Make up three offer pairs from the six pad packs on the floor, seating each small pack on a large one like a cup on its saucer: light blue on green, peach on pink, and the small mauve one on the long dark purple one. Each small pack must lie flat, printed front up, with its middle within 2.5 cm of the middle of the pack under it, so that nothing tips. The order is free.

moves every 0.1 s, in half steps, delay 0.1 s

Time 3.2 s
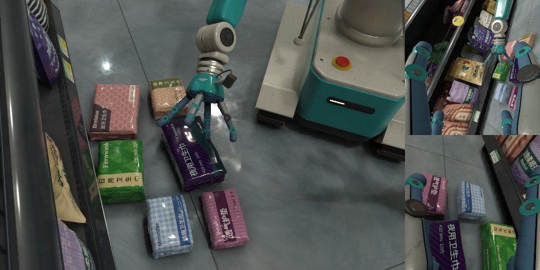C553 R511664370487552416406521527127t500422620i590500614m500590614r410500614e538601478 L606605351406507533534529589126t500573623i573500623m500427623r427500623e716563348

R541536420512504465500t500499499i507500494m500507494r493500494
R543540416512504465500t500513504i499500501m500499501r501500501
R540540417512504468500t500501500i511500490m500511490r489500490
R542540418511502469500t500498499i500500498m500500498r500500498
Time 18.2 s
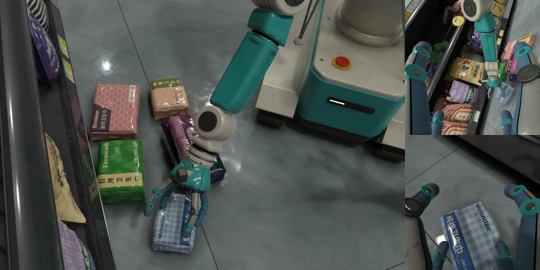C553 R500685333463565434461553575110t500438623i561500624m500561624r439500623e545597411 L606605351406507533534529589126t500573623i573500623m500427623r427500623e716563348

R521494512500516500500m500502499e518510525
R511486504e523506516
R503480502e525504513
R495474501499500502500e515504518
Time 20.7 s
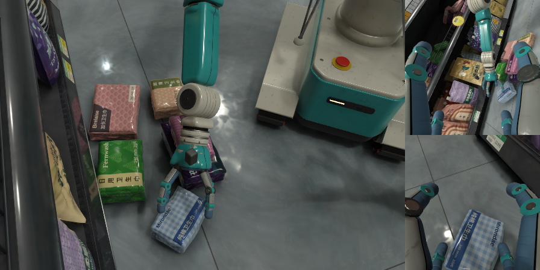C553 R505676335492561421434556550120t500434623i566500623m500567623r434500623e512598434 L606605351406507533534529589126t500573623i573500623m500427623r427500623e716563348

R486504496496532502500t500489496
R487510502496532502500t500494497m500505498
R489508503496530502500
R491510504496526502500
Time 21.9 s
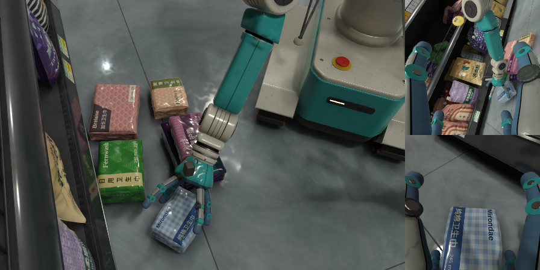C553 R501687335465557426453558567127t500419619i580500619m500580619r420500619e539597413 L606605351406507533534529589126t500573623i573500623m500427623r427500623e716563348

R499496502500502500500
hold
R500496500
hold
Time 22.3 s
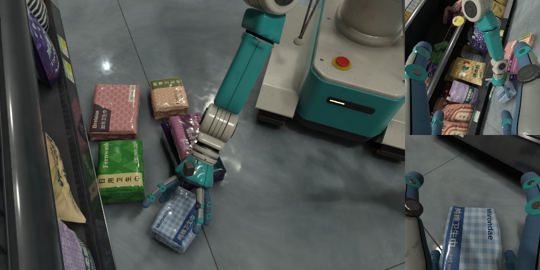C553 R501687335464557426454558567127t500419619i580500619m500580619r420500619e539597412 L606605351406507533534529589126t500573623i573500623m500427623r427500623e716563348

hold
hold
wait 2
Rt500509505i494500504m500492505r509500504
Rt500514504i490500504m500488504r514500504
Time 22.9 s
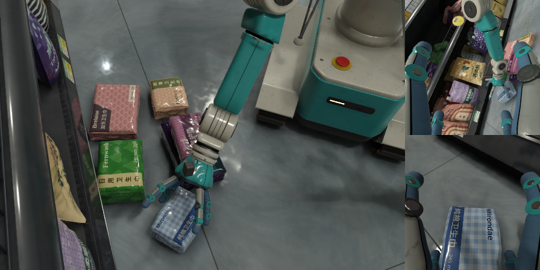C553 R501687335464557426454558567127t500420619i580500619m500580619r420500619e539597412 L606605351406507533534529589126t500573623i573500623m500427623r427500623e716563348

Rt500512504i489500504m500487504
Rt500507501i489500502m500488501r510500501
Ri487500501m500487501r512500501
Ri488500500m500489500r506500500
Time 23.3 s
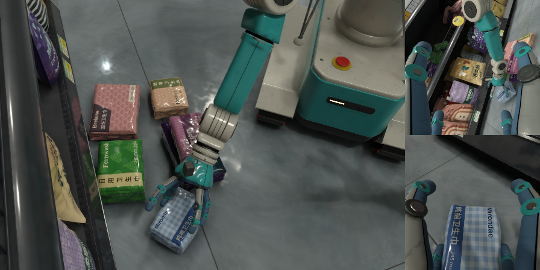C553 R501687335464557426454558567120t500433623i567500623m500567623r433500623e539597412 L606605351406507533534529589126t500573623i573500623m500427623r427500623e716563348

Rt500503500i495500500m500494500r506500500
Rt500508500m500498500
Rt500507502i487500501m500486502r517500502
Rt500500499i498500500m500496501r505500501
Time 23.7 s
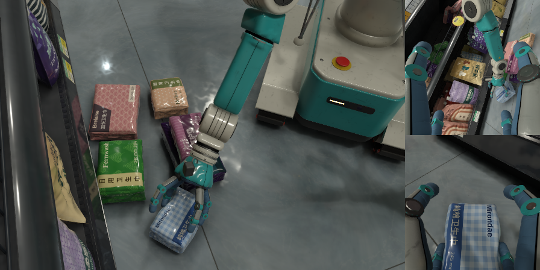C553 R501687335464557426454558567110t500439623i560500623m500562622r437500622e539597412 L606605351406507533534529589126t500573623i573500623m500427623r427500623e716563348

Rt500502500r505500501
Rt500502499m500499500r501500500
Rt500504501i492500500m500491501r510500501
Rt500517501i471500498m500471500r530500500
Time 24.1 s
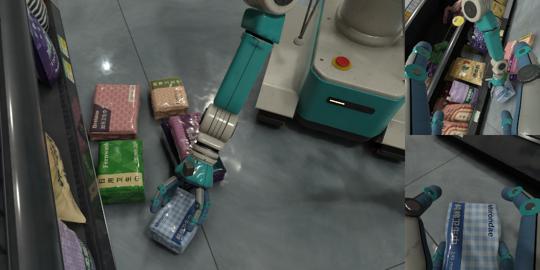C553 R501687335464557426454558567106t500442623i557500623m500561623r439500623e539597412 L606605351406507533534529589126t500573623i573500623m500427623r427500623e716563348

Rt500503500i496500500m500495501r506500501
Rt500497499i510500500m500502500r498500500
Rm500508499r492500499
Rr497500499
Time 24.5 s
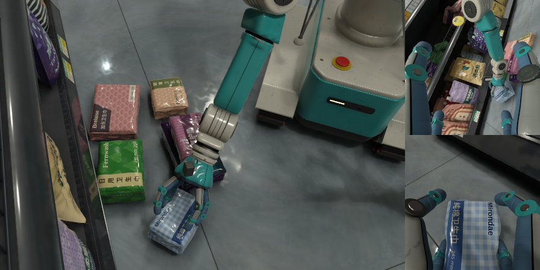C553 R501687335464557426454558567100t500445624i550500624m500558624r442500623e539597412 L606605351406507533534529589126t500573623i573500623m500427623r427500623e716563348

Ri504500499m500499499
Rr502500500
R498494503m500497500r504500501
R497484505502500501500m500496500r505500501
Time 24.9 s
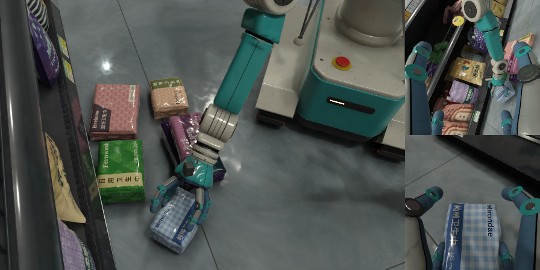C553 R501687335464557426454558567105t500443623i557500623m500561622r438500622e539597412 L606605351406507533534529589126t500573623i573500623m500427623r427500623e716563348

R496474502m500495500
R498470499500498500500r506500501
R496472500498496499500m500495501
R491474499m500495501r506500501
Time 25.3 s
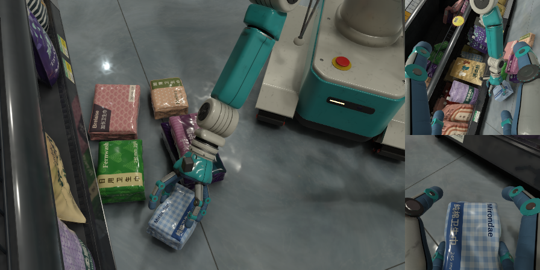C553 R500683335464558427453557567104t500443623i557500623m500559622r440500623e543601420 L606605351406507533534529589126t500573623i573500623m500427623r427500623e716563348

R498476499497498501500r506500501e465512542
R502478501497496501500m500495501e458508540
R501478505498496499500m500495501r506500500
R490468513500490500500
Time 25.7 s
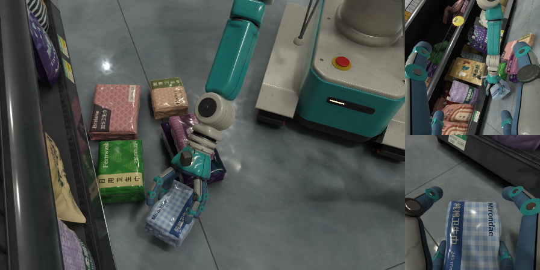C553 R499678335466556425451558566103t500443623i557500623m500558623r442500623e536603429 L606605351406507533534529589126t500573623i573500623m500427623r427500623e716563348

R478458522500482500500m500495501
R471456529501476498500m500495501
R471464529501476498500
R472476528501480498500m500495501
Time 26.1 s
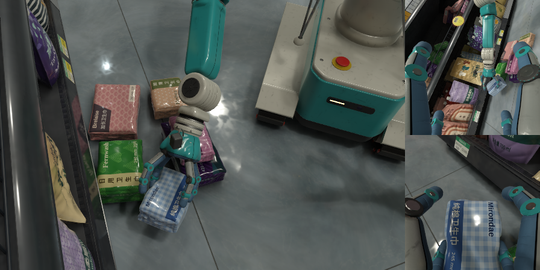C553 R494670340476557422443557559102t500443623i557500623m500558623r443500623e516601442 L606605351406507533534529589126t500573623i573500623m500427623r427500623e716563348

R484488516498488499500r504500501
Rm500495501
R500496500
Rr504500501
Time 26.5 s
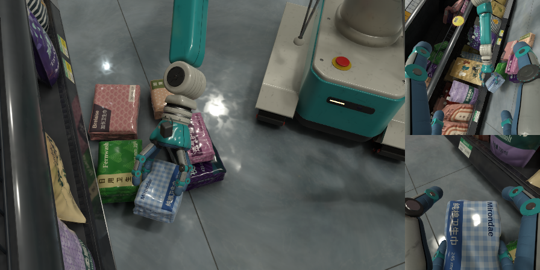C553 R492669343482557420439558555102t500443623i557500623m500557623r443500623e507597446 L606605351406507533534529589126t500573623i573500623m500427623r427500623e716563348

hold
hold
R487486511500498500500m500495500e470484508
R469472525500496500500r504500500e444466520
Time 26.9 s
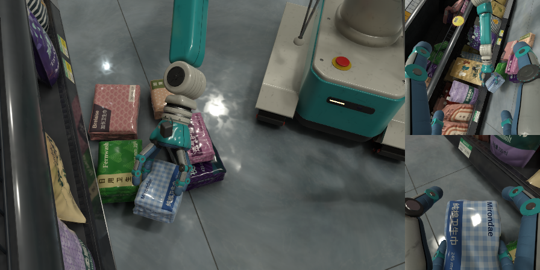C553 R492669343482557420440558554102t500443623i557500623m500557624r443500623e507597446 L606605351406507533534529589126t500573623i573500623m500427623r427500623e716563348

R453472540500486500500e434456528
R445482549500474500500m500496500
R443492550500466500500
R445494546500464500500e484486516
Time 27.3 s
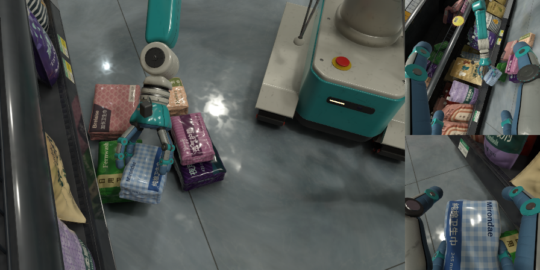C553 R481665353493557418432558546101t500443623i557500623m500557623r443500623e495589452 L606605351406507533534529589126t500573623i573500623m500427623r427500623e716563348

R448500544500466500500e493494503
R450504545500468500500m500496500e496498491
R457508537500476500500
R463516531500484500500
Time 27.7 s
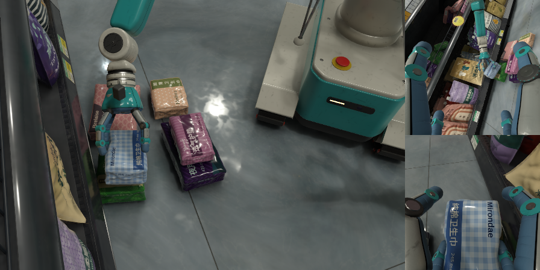C553 R470666362513558419423557528101t500443623i557500623m500557623r443500623e492587453 L606605351406507533534529589126t500573623i573500623m500427623r427500623e716563348

R476520521500490500500m500497501
R489520510
R498512503500500500500
hold
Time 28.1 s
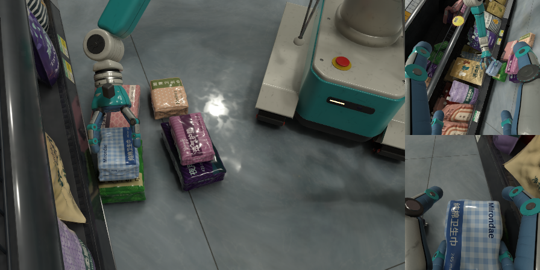C553 R466670366518558420422558524103t500443623i557500623m500558623r443500623e494588445 L606605351406507533534529589126t500573623i573500623m500427623r427500623e716563348

hold
R500498500m500495501
Rt500498500i503500500m500497501r501500501
Rt500489500i511500500m500507501r491500501
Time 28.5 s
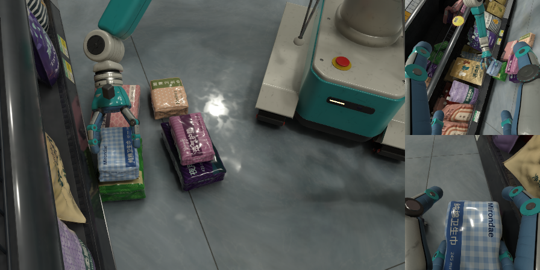C553 R466671366518558420422557524103t500443623i557500623m500558623r443500623e494589444 L606605351406507533534529589126t500573623i573500623m500427623r427500623e716563348

Rt500483498i519500498m500518498r480500498
Rt500481496i519500496m500522494r476500494
Rt500488496m500519493r480500492
Rm500509496r491500496
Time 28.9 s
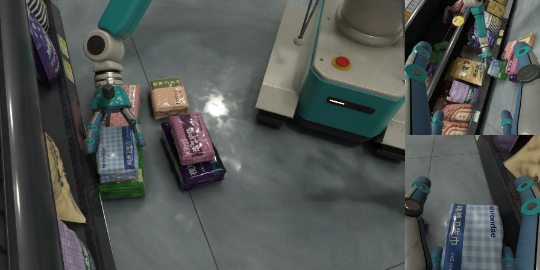C553 R466671366518558420422558524127t500424621i576500621m500577621r422500620e494589444 L606605351406507533534529589126t500573623i573500623m500427623r427500623e716563348

Rm500500499r501500500
hold
Rm500497501r504500502
hold
Rr501500500
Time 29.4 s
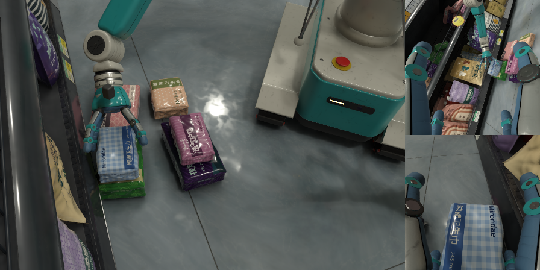C553 R466671366518558420422558524127t500421619i579500619m500580619r420500620e494589444 L606605351406507533534529589126t500573623i573500623m500427623r427500623e716563348

hold
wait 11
R500472500t500498499i502500499m500502499r498500499
R501448503t500493495i508500495m500507495r493500495
R506436517t500493495m500507495r493500495
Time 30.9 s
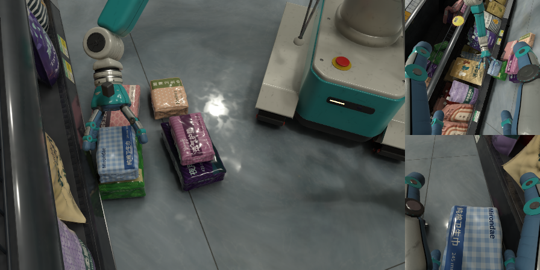C553 R466667366518558420422557524127t500420619i580500619m500580619r420500619e493588447 L606605351406507533534529589126t500573623i573500623m500427623r427500623e716563348

R515442537
R528472563
R537506583i501500499
R541526592501500498500
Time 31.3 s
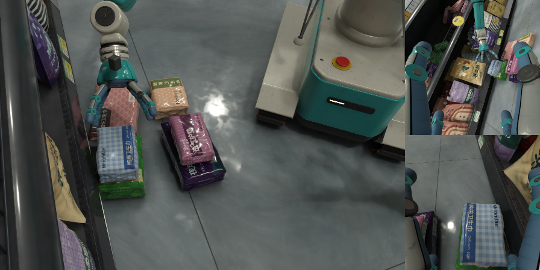C553 R469659374518558420422557524127t500414614i586500615m500586615r414500615e488581465 L606605351406507533534529589126t500573623i573500623m500427623r427500623e716563348

R540528594e534504567
R540528594500502500500e541506564
R538530592e554514562
R538532592e558516555
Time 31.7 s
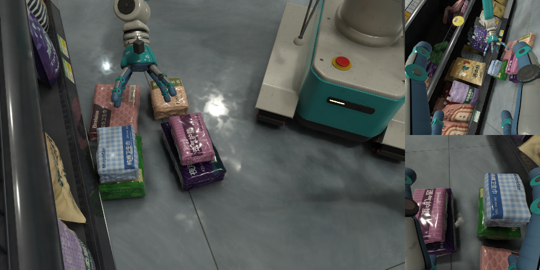C553 R479666397517558421422557526127t500413614i587500614m500587614r414500614e496582480 L606605351406507533534529589126t500573623i573500623m500427623r427500623e716563348

R538530592
R537530590
R537530587502502501500
R530524571
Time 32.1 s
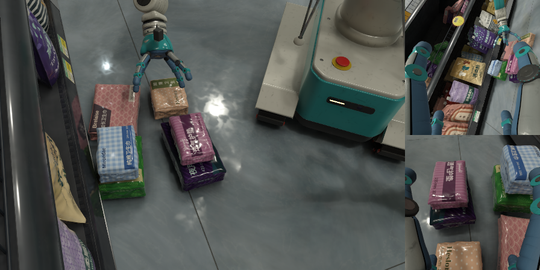C553 R488673416517558421422557526127t500413614i587500614m500587614r414500614e508585491 L606605351406507533534529589126t500573623i573500623m500427623r427500623e716563348

R522516553
R511508528
hold
hold
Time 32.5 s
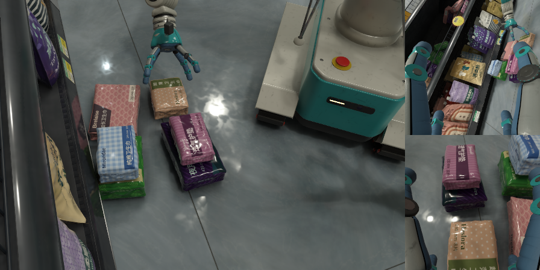C553 R492677426516559421422557527127t500413614i587500614m500587614r414500614e515586496 L606605351406507533534529589126t500573623i573500623m500427623r427500623e716563348

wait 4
R499498497
hold
R500498500
hold
R501500503
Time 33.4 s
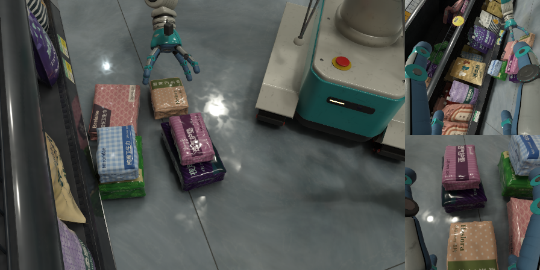C553 R492677425516559421422557527127t500413614i587500614m500587614r414500614e515586495 L606605351406507533534529589126t500573623i573500623m500427623r427500623e716563348

R500514504500498500500
R497532505
R498544503500498500500
R501546503500498500500
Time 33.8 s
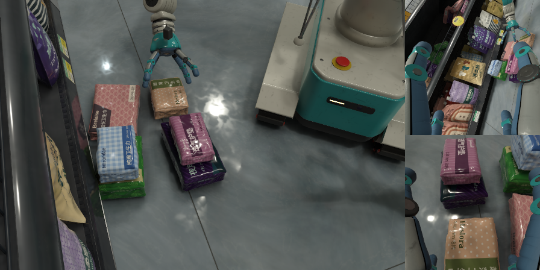C553 R492682426517559421422557526127t500413614i587500614m500587614r414500614e515588492 L606605351406507533534529589126t500573623i573500623m500427623r427500623e716563348

R502536501
R500526500
hold
R500502500
